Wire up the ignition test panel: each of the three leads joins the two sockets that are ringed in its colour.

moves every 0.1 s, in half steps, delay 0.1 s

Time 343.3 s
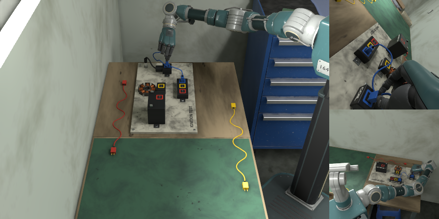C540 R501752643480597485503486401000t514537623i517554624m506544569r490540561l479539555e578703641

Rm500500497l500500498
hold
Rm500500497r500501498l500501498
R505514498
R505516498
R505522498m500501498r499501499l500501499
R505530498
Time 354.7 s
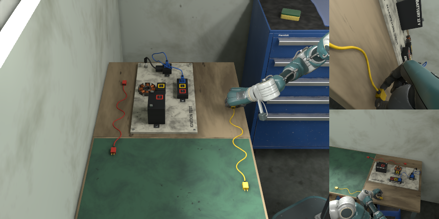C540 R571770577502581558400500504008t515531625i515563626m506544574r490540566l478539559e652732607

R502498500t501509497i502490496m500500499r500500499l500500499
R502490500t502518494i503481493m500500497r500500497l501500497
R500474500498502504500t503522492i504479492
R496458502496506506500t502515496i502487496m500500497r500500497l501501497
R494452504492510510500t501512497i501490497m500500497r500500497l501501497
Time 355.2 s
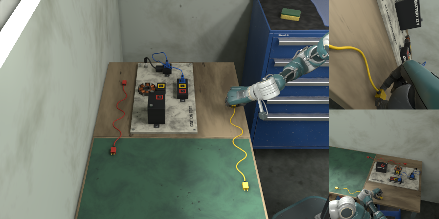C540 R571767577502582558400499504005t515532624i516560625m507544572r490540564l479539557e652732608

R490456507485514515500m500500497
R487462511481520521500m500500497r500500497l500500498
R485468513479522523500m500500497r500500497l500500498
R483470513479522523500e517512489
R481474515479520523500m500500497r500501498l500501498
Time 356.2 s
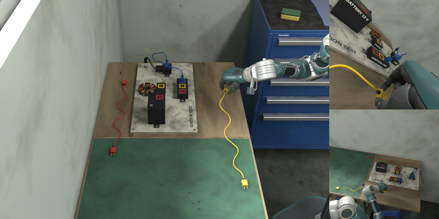C540 R562752583486594531412474540006t515532624i515561625m507544564r490541557l479541552e657739601

R471482523479522521500
R469482522479520523500r500502499e493516478
R471484523481520523500e493516478
R471484525481522523500e491518476
R471486525479522523500e488520469
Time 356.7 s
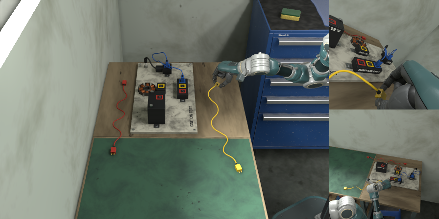C540 R555748588474595518426468559006t515532624i515561625m507545563r490543556l478542551e656744594

R471488523479522523500e488520469
R471490523479522523500
R471492523479522523500
R471492523479520523500
R473494521479520523500
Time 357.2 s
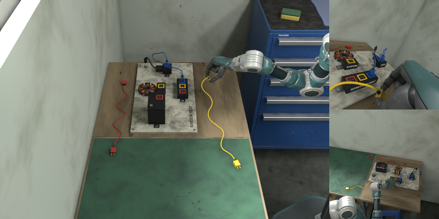C540 R545745595456590507448468579006t514532624i515561625m507545563r490543556l478542551e652749586

R475496521479522523500
R477500519479522523500
R477500519479522523500e482512465
R479502515479522523500e484512465
R481502515479522523500
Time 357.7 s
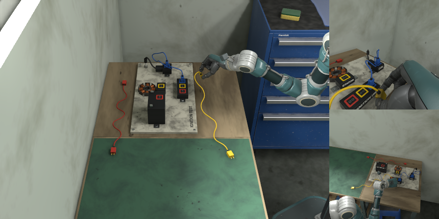C540 R539744600441581501467475591006t514532624i515561625m507545563r490543556l478542551e648753576

R485508513479522523500
R487508511479522523500e488510463
R490512507479522521500e495504482
R492512506479520521500e500500494
R496514506483518519500e504500498
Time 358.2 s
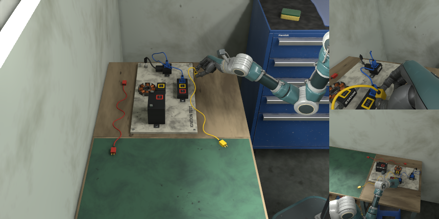C540 R533746603425566500492490599006t514532624i515561625m507545563r490543556l478542551e644756567

R500510502487514515500e506500502
R502506500492508508500t503512496e504500504
hold
hold
hold
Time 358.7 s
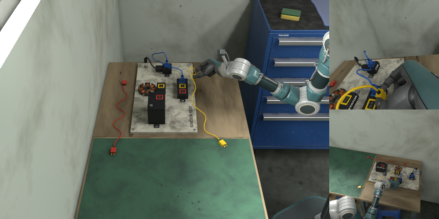C540 R532748604419558502503500600006t515532624i515561625m507545563r490543556l478542551e645755567

hold
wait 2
R490502499t501513496i502487496
R478508499502500502500t501514496
R460514498
R450520497504500500500
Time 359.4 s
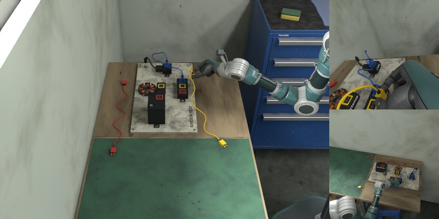C540 R530748604419558502502500600006t515532624i515561626m507545563r490543556l478542551e644755567

R452522498
R466522498
R484516499e488498503
R498510500
R504506500
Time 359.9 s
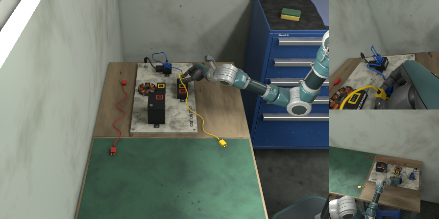C540 R519754604419558503502498600006t515533624i515561626m507545563r490543556l478542551e636755565

hold
hold
hold
R502500498500502500500
R502502496498504500500
R502506496
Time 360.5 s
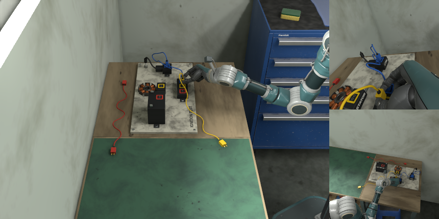C540 R519755604419558503503498600006t515533624i515561626m507545563r490543556l478542551e636755565

R502506498502500500500
R502508498506500500500
R502510496506500500500
R502514496506500500500t502515495i503485495
R502518496508500498500t501518494i503482493
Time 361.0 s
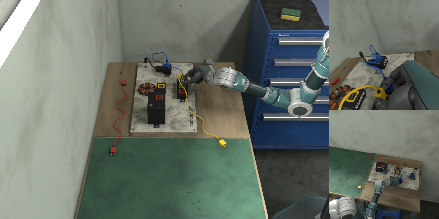C540 R519757604419558506504496600006t515533624i515561626m507545563r490543556l478542551e636755564

R500520496508500498500t501521492i503479491
R500518496506500498500t501524491i504476490
R500518496t501527489i505474488
Rt502529487i506471486
hold
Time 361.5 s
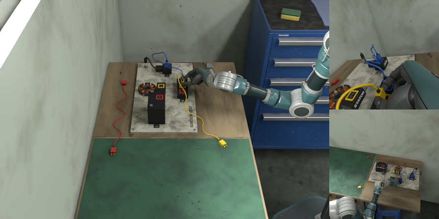C540 R519758603418557509504490599005t517533624i515561625m507545563r490543556l478542551e637755563

Rt501528488
hold
R502514500496500498500t500515495i503484495
R502510502492498498500t500500499i500499500
R502504504488498499500t500499500i500501500
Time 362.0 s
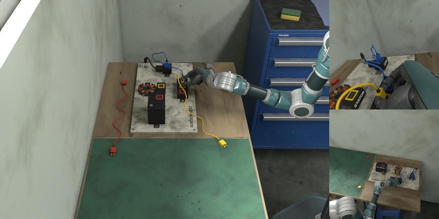C540 R519758603418557509504490599004t517534624i516561625m507545563r490543556l478542551e637756563

R502500504486498499500t499499500i499501500
R502494502488498501500t499499500i499502500
R504492500t499499500i499503500
R502490500498500498500t500499500
R498484500500502492500t500499500
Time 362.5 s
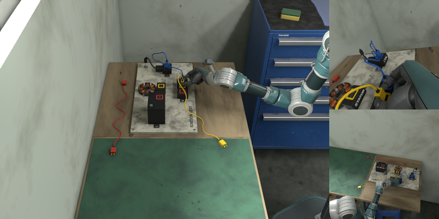C540 R519758604418557502502500600010t517530624i515564626m507545563r490543556l478542551e637755564

R494478500503502484500e469490516
R494476500503504476500i500501500e457486520
R496478500504504468500
R496484500504506464500
R496488498506506462500t499499500m500500503r500499502l500499501
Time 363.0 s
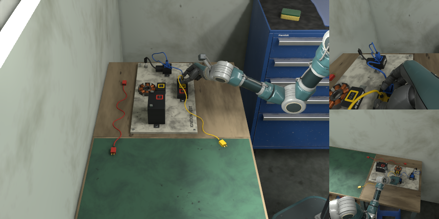C540 R518755604428569504504498600012t517529624i515566625m507545563r490543556l478542551e629753568

R496490498506504462500m500499506r500498506l500498505
R498490500506504462500m500497506r500498504l500498504
R498490500506504462500t499499500m499499506r500498506l501499506
R498492498506504462500m499501504r500499505
R496494500508504462500m500501504r500499505l501500504
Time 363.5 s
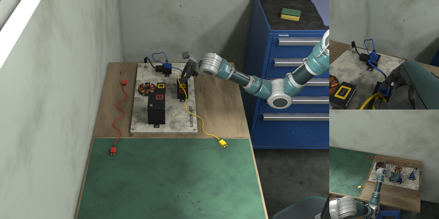C540 R518753604455589510506492599011t516528624i515566625m507543569r490541561l478539555e615747569

R496496500506502466500m500500502r500500502
R498496500505502474500m500500502r500500501
R502496498503502484500
hold
R502498500500500498500m500500501
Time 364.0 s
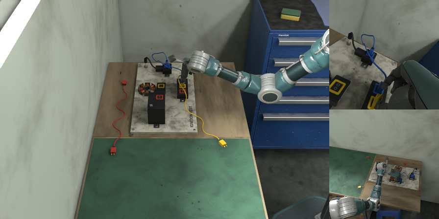C540 R518753604479597515505486599012t515528624i515566626m506544573r490540566l479539559e604741569

hold
hold
R502498494500498500500t500502500i500497500e502498506
R502498490502496500500t500504500i501495500
Ri501495500
